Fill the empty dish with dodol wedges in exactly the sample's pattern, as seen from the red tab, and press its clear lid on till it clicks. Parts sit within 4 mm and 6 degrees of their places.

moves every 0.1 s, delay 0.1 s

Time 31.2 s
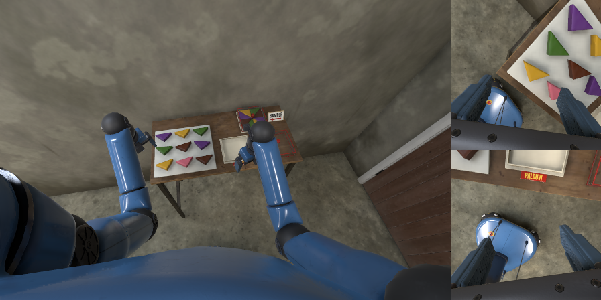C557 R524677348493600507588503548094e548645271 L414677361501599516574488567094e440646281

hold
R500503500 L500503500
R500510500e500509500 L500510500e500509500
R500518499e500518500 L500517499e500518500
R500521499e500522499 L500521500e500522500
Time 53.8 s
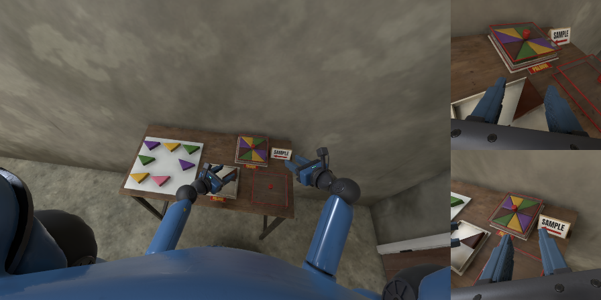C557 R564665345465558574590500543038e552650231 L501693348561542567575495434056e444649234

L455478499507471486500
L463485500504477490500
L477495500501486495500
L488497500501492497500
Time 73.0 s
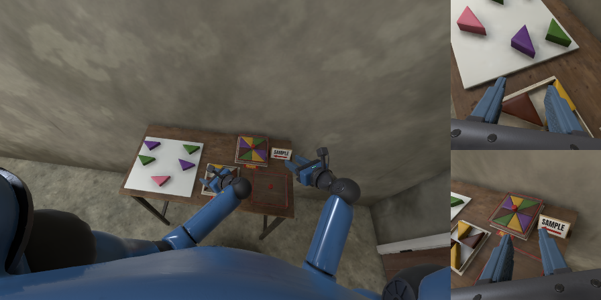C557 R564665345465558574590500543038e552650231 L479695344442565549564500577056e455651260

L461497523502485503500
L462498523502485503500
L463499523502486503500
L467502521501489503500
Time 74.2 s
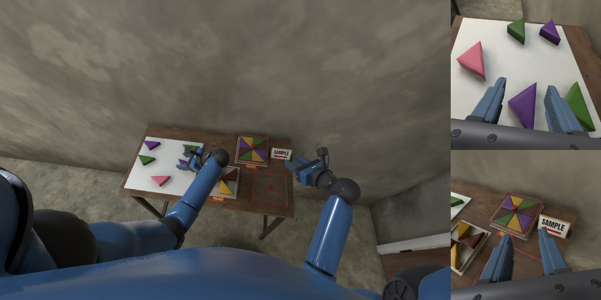C557 R564665345465558574590500543038e552650231 L451696361424559527533500594056e460648275

L500512499
L500510499500501500497
L500506500500501500496
L500503500
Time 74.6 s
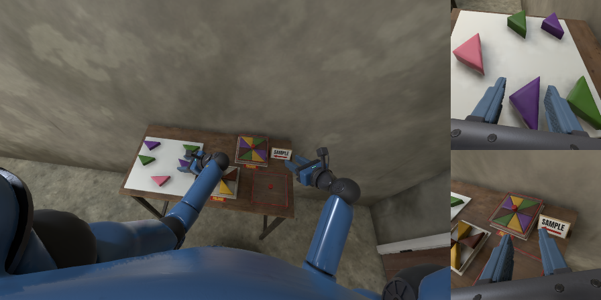C557 R564665345465558574590500543038e552650231 L451701361424558528534500594056e460648276

hold
hold
L500499500500500500497
hold
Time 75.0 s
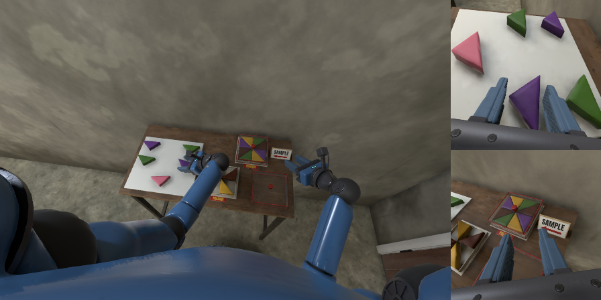C557 R564665345465558574590500543038e552650231 L451702361424558528534500594049e460648276

L500500500500500500497
hold
L500500500500500500497
hold
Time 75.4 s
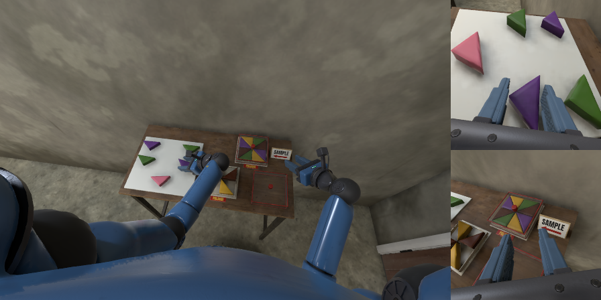C557 R564665345465558574590500543038e552650231 L451702361424558528534500594044e460648276

L500500500500500500497
hold
hold
L500492500
L501484499
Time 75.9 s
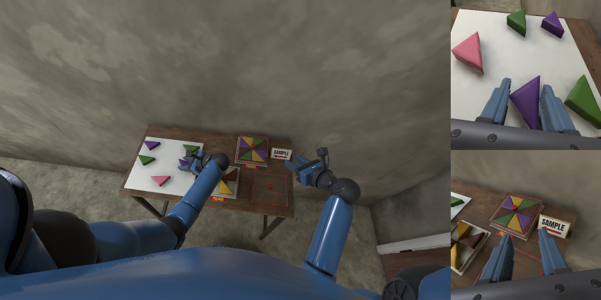C557 R564665345465558574590500543038e552650231 L451702361424558528534500594043e460648276

L508480496500503500500
L516480492500506500500
L528484488500511500500
L538490484500515500500
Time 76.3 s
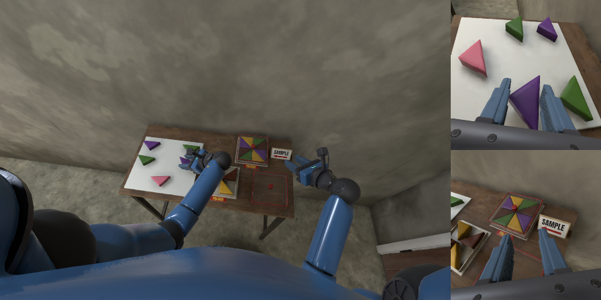C557 R564665345465558574590500543038e552650231 L455694359425559531539500592043e459649272

L542494482500517501500
L542496482500518501500
L542499482500518500500
L541500482500517500500
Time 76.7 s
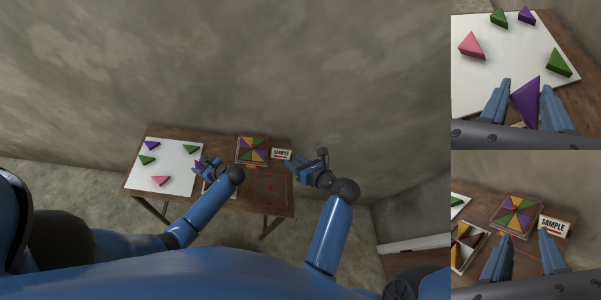C557 R564665345465558574590500543038e552650231 L472691352435558549560500580043e457650264

L536502485500514500500
L529504488500512500500
L520505492500509500500
L512505495499505500500
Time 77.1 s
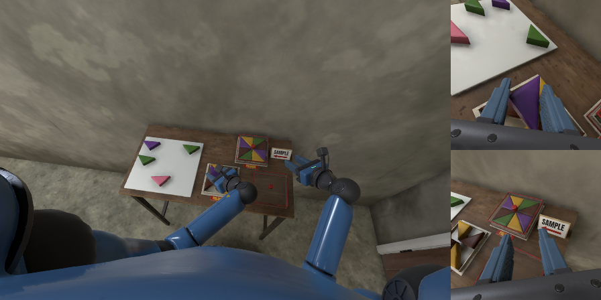C557 R564665345465558574590500543038e552650232 L488692345448558562577500564043e456651260

L506503498
hold
L500500500500500499500
hold
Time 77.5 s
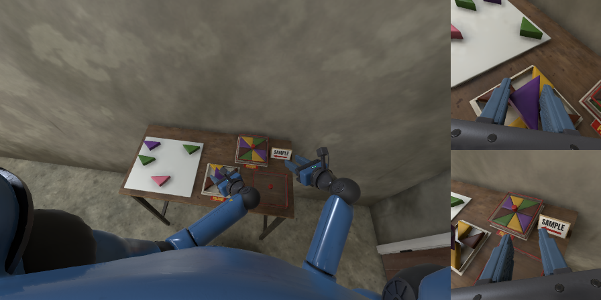C557 R564665345465558574590500543038e552650231 L492693344450559564579501561043e456650259

L498500501
L493502507
L486504513501500500500
L482506516501501500500
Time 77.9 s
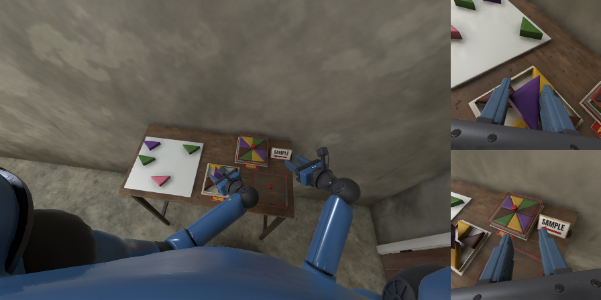C557 R564665345465558574590500543038e552650232 L490693345451559564579500561043e456651259

L483505515
L488503510
L494502505
L498505502
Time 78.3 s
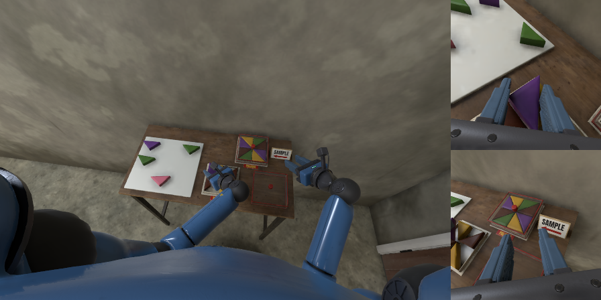C557 R564665345465558574590500543038e552650231 L483696351451559565580500560043e454651259

L500509500
L500511500
L500510500
L500507500
